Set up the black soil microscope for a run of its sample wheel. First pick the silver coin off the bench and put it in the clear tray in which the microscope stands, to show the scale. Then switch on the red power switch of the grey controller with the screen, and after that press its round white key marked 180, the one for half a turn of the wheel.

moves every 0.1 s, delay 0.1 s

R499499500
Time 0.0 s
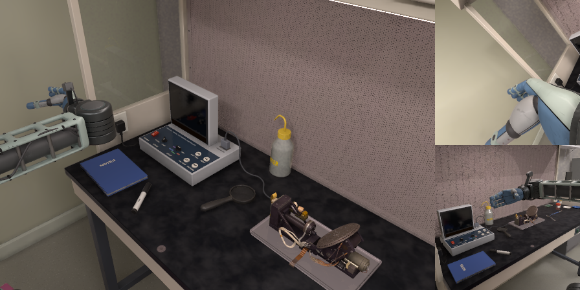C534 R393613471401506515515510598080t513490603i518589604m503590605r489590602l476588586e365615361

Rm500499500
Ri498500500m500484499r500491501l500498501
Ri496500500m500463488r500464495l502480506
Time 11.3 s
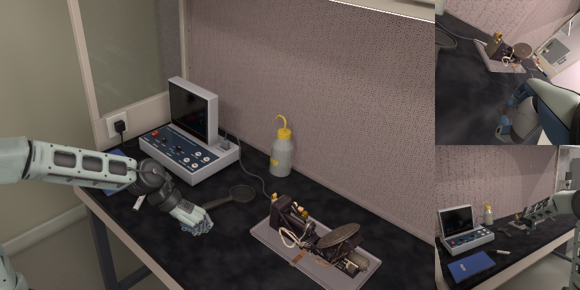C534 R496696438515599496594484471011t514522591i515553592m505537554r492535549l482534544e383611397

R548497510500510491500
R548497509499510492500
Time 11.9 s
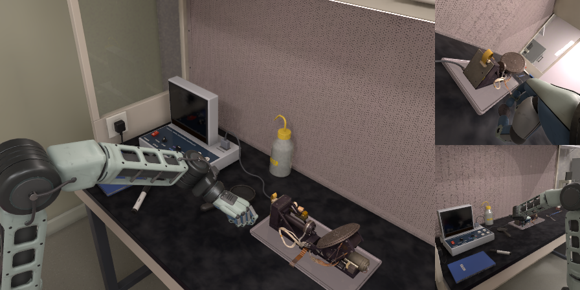C534 R525694444530595491583469454011t514522591i515553592m505537554r492535549l482534544e415616396

R506498502
R501499500
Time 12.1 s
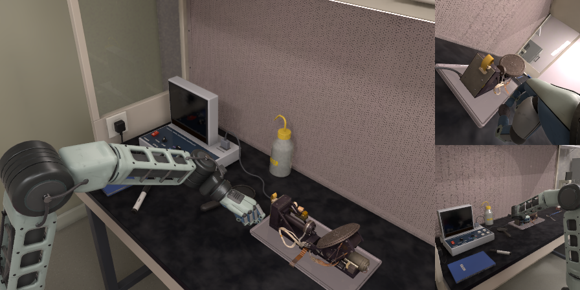C534 R528694445531595490582468452011t514522591i515553592m505537554r492535549l482534544e417617397

R499498499499500499500
hold
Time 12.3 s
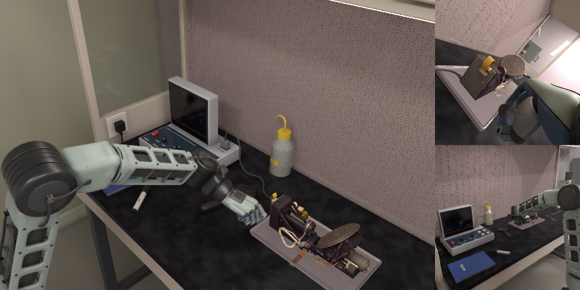C534 R528694444531594490582468453011t514522591i515553592m505537554r492535549l482534544e417617397

hold
hold
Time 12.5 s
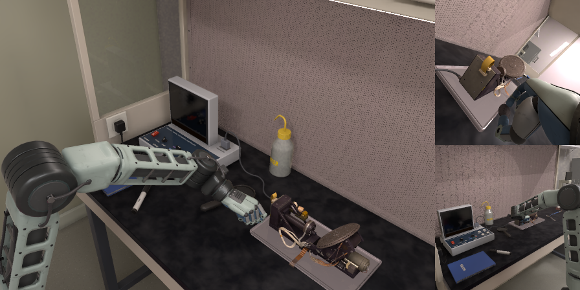C534 R528694444532594489582467453011t514522591i515553592m505537554r492535549l482534544e417617397

hold
R498498500
R497497500
hold
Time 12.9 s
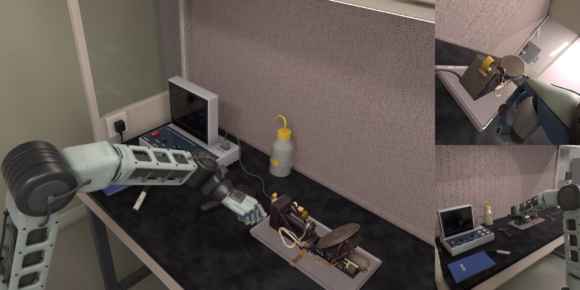C534 R528694444532594489582467453011t514522591i515553592m505537554r492535549l482534544e417617397

hold
hold
R500500499502501501500
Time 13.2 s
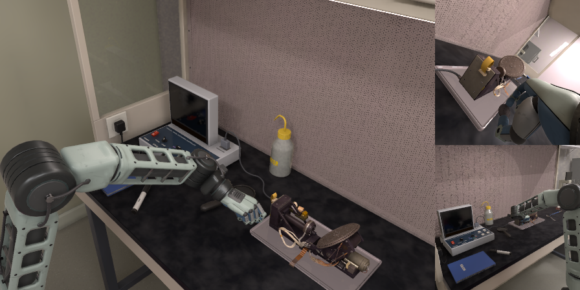C534 R528694444532594489582467453011t514522591i515553592m505537554r492535549l482534544e417617397

R502501500503502503500
R505504500504503504500
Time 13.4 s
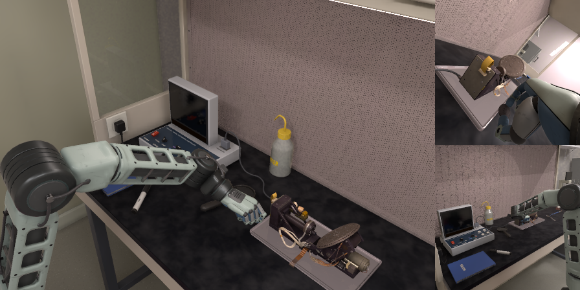C534 R528694444530595491582469451011t514522591i515553592m505537554r492535549l482534544e418617397

R507506501506505506500
R509509501508506508500
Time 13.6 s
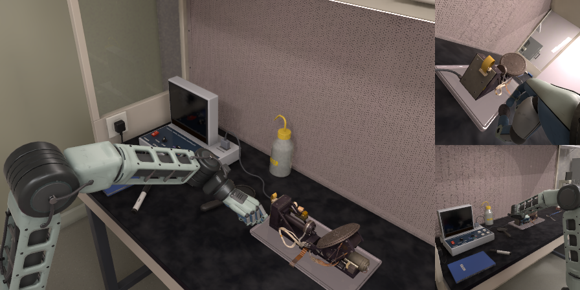C534 R530696445527596493581474448011t514522591i515553592m505537554r492535549l482534544e421618397

R510510501509507509500
R510510500510508510500
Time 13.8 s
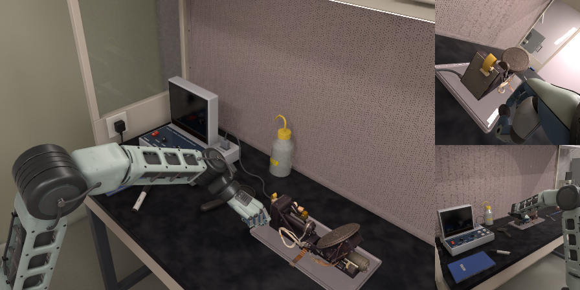C534 R532698445520598498580483443011t514522591i515553592m505537554r492535549l482534544e426620396

R509510501510507509500
R507512501507505506500
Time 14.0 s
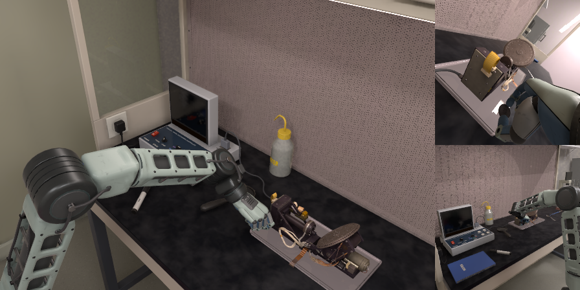C534 R533700445514599503578491438011t514522591i515553592m505537554r492535549l482534544e428621396

R505513500503502504500e515507496
R502509500e510505497
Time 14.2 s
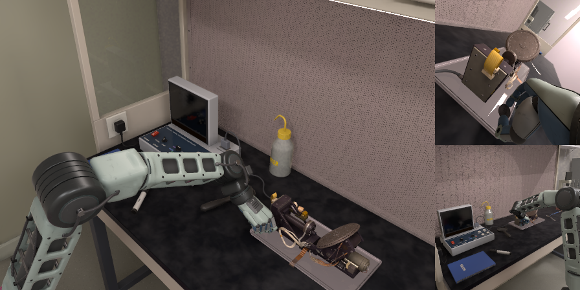C534 R535704446509599509575499434011t514522591i515553592m505537554r492535549l482534544e433623395

R500507499
R498503500
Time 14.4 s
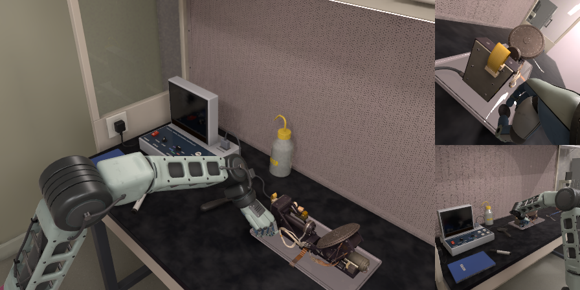C534 R536706446508599509575500434011t514522591i515553592m505537554r492535549l482534544e434624394

R499501500
R499501500
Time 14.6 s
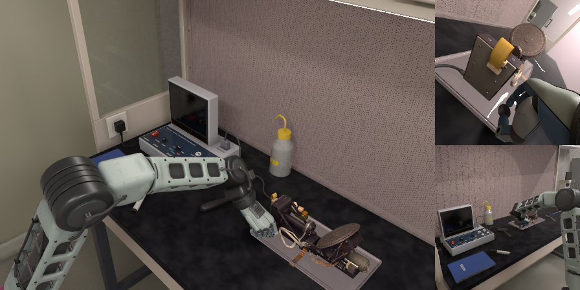C534 R536707446508599509576500434010t514522591i515553591m505537554r492535549l482534544e435624395

hold
hold
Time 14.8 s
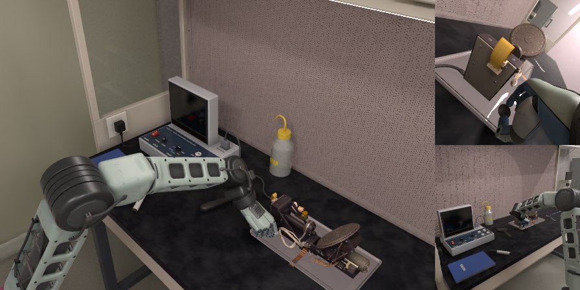C534 R536707446508599509576500434011t514522590i515554591m505537554r492535549l482534544e435624395

Rt500501499i501498499
R499500499t500500501i500499500
R499499499t500498500i500501500
R499498499t499497500i499503500
R499498500t499495501i499504500
R499496500t500497500
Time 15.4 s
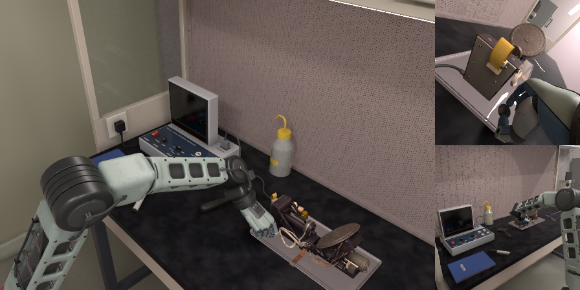C534 R536707446508599509576500434012t514520590i515554591m505537554r492535549l482534544e434624395

R498493500t500498500
R498490499t501500500i500502500m500500502r500500502l500500501
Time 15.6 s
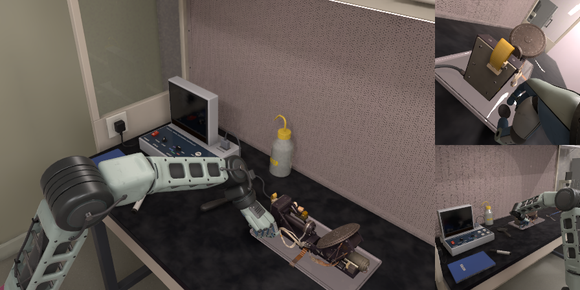C534 R536706446508599509576500434016t513518591i514557591m505537554r492535549l482534544e434624395

R496484500500500499500t501501500i500502500m500500505r500498502l500500502
R493478500498498498500t500502500m500500505r500499505l500500503
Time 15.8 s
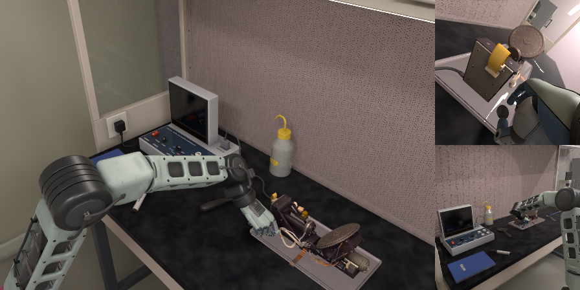C534 R536704446508599509575500434017t514517591i514558591m505537555r492534550l482534545e432623395

R488477501494494496500m500500505l500500503
R485478501491490494500
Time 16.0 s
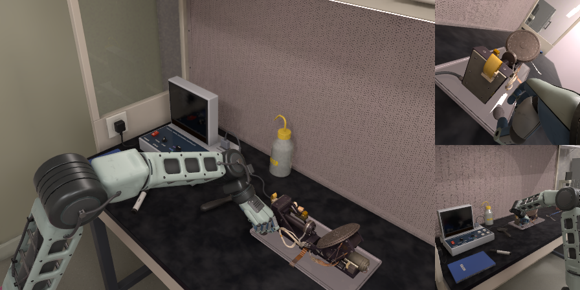C534 R534699446510599507577497436016t514519591i514559591m505537559r492533552l482534547e428621395

R485481501491489493500m500500502r500500502
R485482501492491493500l500500501
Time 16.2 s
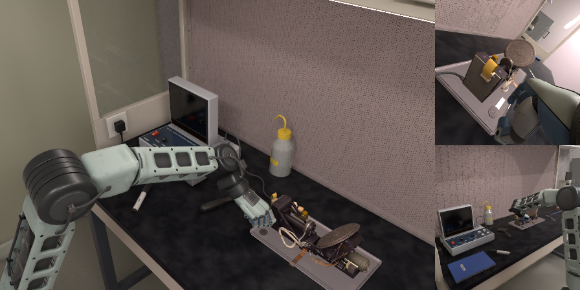C534 R531695446514599500582489444016t514519591i514559591m505537561r492533554l482534548e422618396

R488487501494494495500m500500501r500500501
R493492501497496497500l500499502
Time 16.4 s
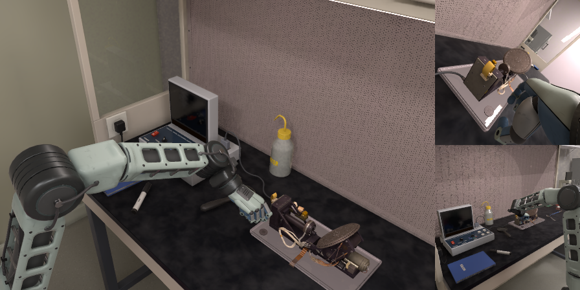C534 R528691446519598496584482449016t514519591i514559591m505537562r492533555l482534549e418617396

R497496500499498499500
R498497499
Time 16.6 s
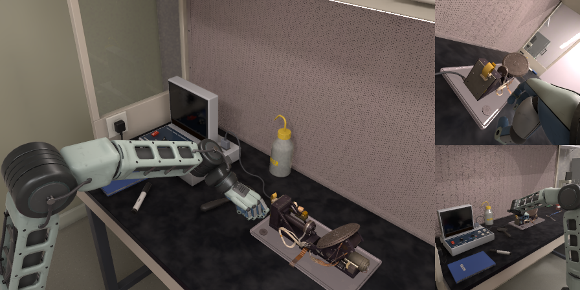C534 R528690447521598495585480452016t514519591i514559591m505537562r492533555l482533549e417617396

hold
hold
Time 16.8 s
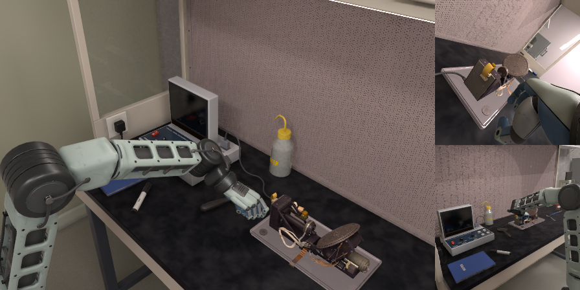C534 R527690447521598495585479452016t514519591i514559591m505537562r492533555l482533550e417617396

Ri500501500
Rt511505502i500507502m500500505r500500502
Rt531520500i500526507m499509527r499500514l501499505
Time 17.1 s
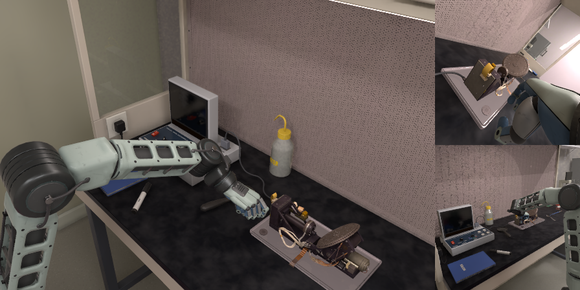C534 R527690447521598495585479452016t516520591i514561592m505536563r492533555l482533550e417616396

Rt540537491i504547500m498545543r497523541l498506524
Rt532549478i505548490m498582524r494566539l489536536
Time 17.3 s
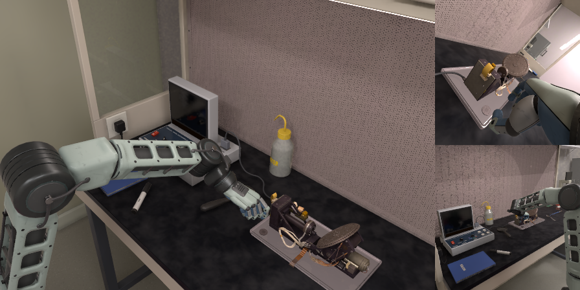C534 R527690447521598495585479452017t542536592i514586599m504546591r491534573l484532558e417617396

Rt506550471i507534484m500582496r494583514l482564520
Rt492536476i506515488m500551480r496564490l486563498
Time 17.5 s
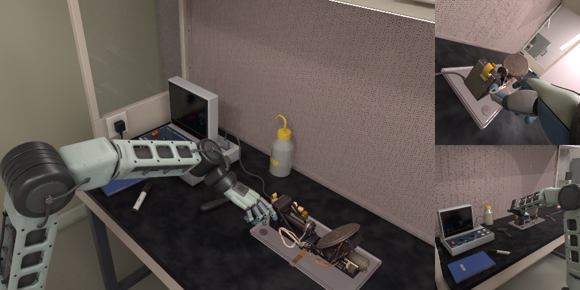C534 R527690447521598495585480452031t559568575i519614588m503610600r486590601l471563588e417617396

Rt489519486i503503497m500512492r499528485l495534489
Rt495504498i499491509m500495504r500508493l500511491
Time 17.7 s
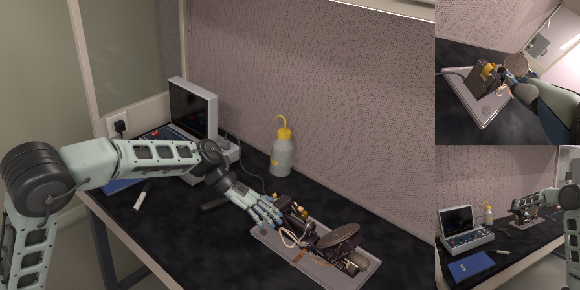C534 R527690447521598495585479452024t550585562i522618583m504626589r485616588l466598577e417617396

Rt498489508i493467522m499464517r501484509l501497502
Rt492475512i492441522m500427501r503441511l505468511
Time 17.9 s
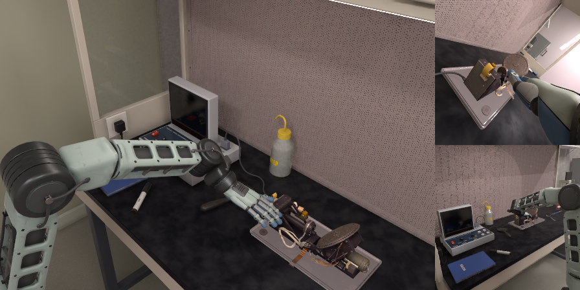C534 R527690447521598495585479452018t549585563i521614589m503620594r485617586l466599576e417617396

Rt481465508i495434512m502423471r506420483l512439497
Rt474463498i499456502m503449461r505437461l513441473
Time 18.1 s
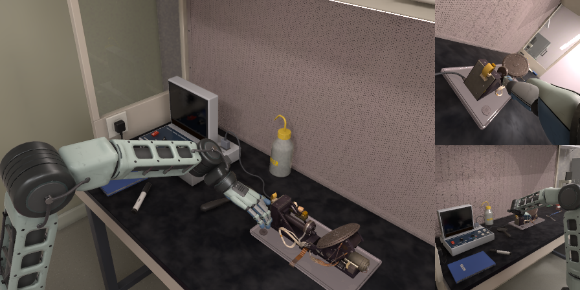C534 R527690447521598495585479452000t540565574i513564608m503553594r488560597l476567587e417617396

Rt479474495m502483472r504473460l504466464
Rt489486496i501493498r501496480l504491476
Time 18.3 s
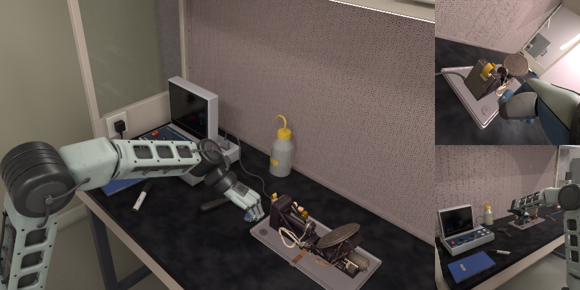C534 R527690447521598495585479452000t524544570i514546606m505537569r491534563l478532559e417617396

Rm500499495l504500494
R498498501t497497498i500496499m500500496r500500497l502500497
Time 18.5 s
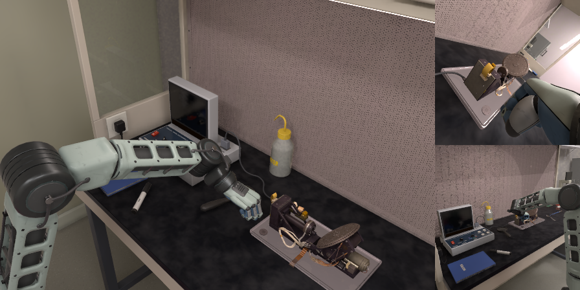C534 R527690447521598495585479452000t520540569i514543605m505536566r492534557l480532552e417617396

R493497505499498499500
R487494510499495498500t498498499
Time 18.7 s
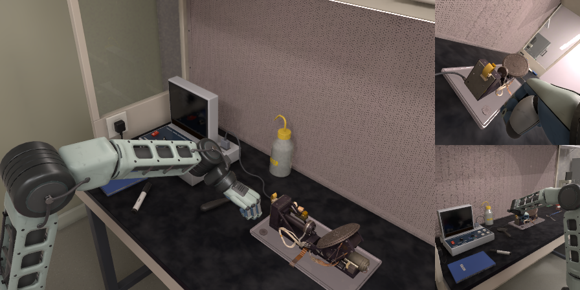C534 R526690448521598494586479453000t518538568i514542605m505536563r492534556l481532551e416616396

R478490520498491497500e483495500
R469488529497488496500
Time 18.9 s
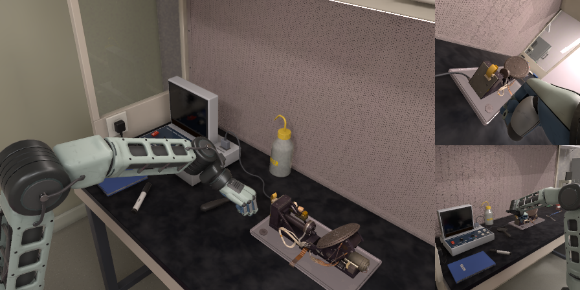C534 R522688452524597495588476459000t518537567i514541605m505536563r492534556l482532550e412615396

R462486535497486495500
R459485540497485494500
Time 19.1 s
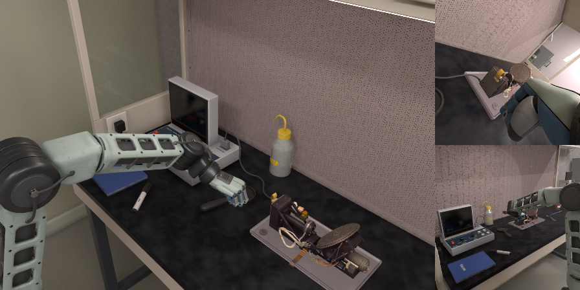C534 R514685459528596495591472469000t518537567i514541605m505536563r492534556l482532550e406614398

R457486542497485494500
R458488543497485494500
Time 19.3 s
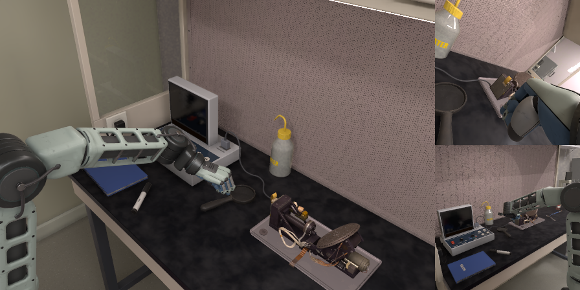C534 R506682469533594496592467481000t518537567i514541605m505536563r492534555l482532550e399612399

R458489544497485495500
R460490544498485496500
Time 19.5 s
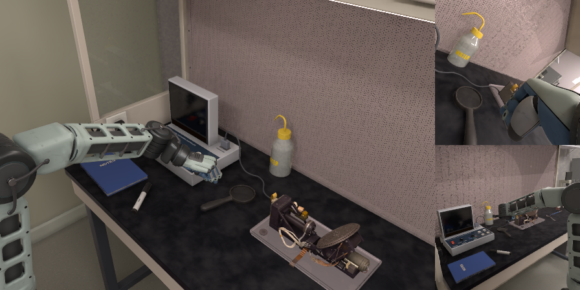C534 R499680476536593497593464489000t518537567i514541605m505536563r492534555l482532550e397612399

R462492543500482497500
R463493543501478498500
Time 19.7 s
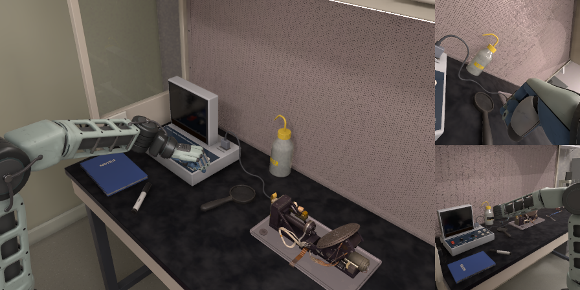C534 R488678489539592502592461505000t518537567i514541605m505536563r492534555l482532550e392611400

R462494544501477498500
R463496545501478498500
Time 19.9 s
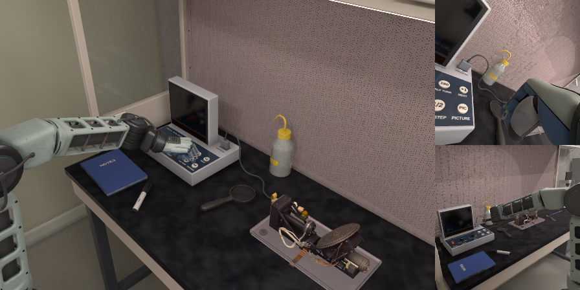C534 R480677499540591510589459520000t518537567i514541605m505536563r492534555l482532550e389611400

R463497547501480499500
R464497548501480499500
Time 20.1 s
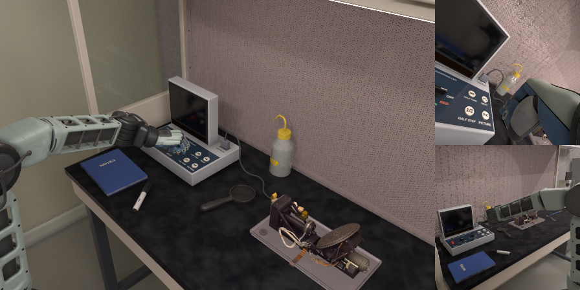C534 R474677507539591515585458531000t518537567i514541605m505536563r492534555l482532550e389611400

R465498547501481499500e518502506
R464498547501481499500e524504507
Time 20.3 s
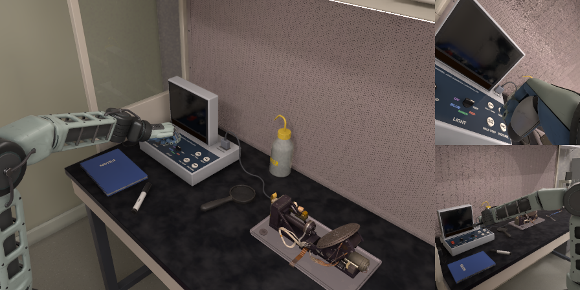C534 R464676521536590522578457546000t518537567i514541605m505536563r492534555l482532550e393612403

R466498546501481499500
R465498547501481499500
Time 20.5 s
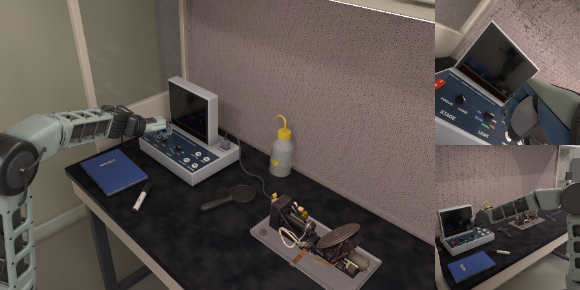C534 R456676531534590528570456556000t518537567i514541605m505536563r492534555l482532550e399613405

R468499542501483499500
R472498537501485499500
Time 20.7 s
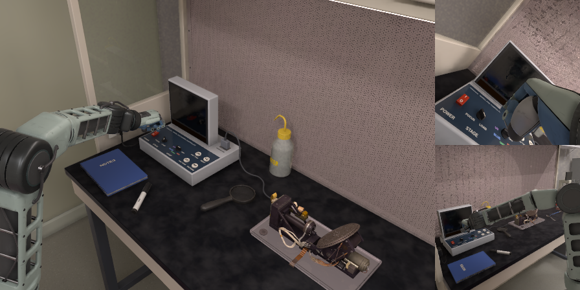C534 R449676541530590532562456565000t518537567i514541605m505536563r492534555l482532550e405614408

R479498526501489499500
R487498516501493499500
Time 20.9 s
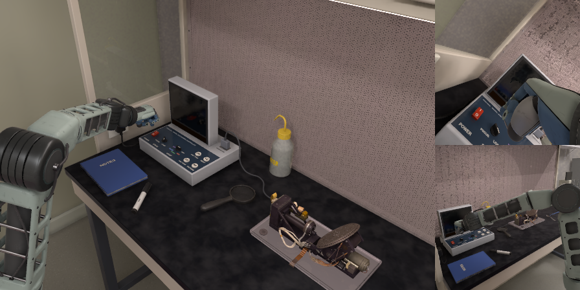C534 R444676548528589535556455570000t518537567i514541605m505536563r492534555l482532550e408616411

R494498507500496500500
hold
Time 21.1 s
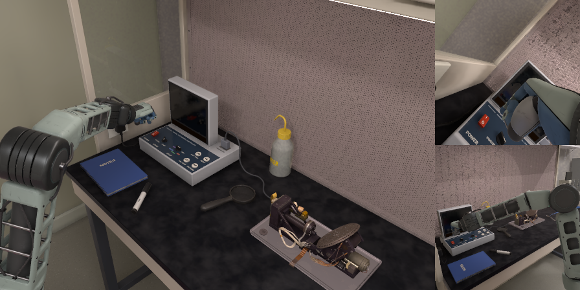C534 R443676550527589536553455571000t518537567i514541605m505536563r492534555l482532550e409616412

R499499499
hold
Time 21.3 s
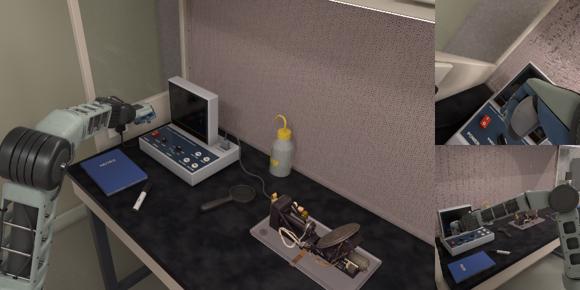C534 R442676550527589536553455572000t518537567i514541605m505536563r492534555l482532550e410616412

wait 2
R500499499
R501499498
hold
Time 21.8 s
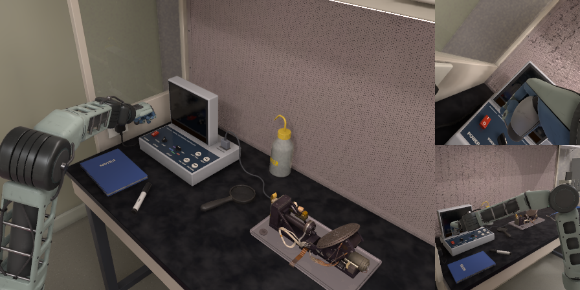C534 R443676550527589536553455572000t518537567i514541605m505536563r492534555l482532550e410616412

hold
hold
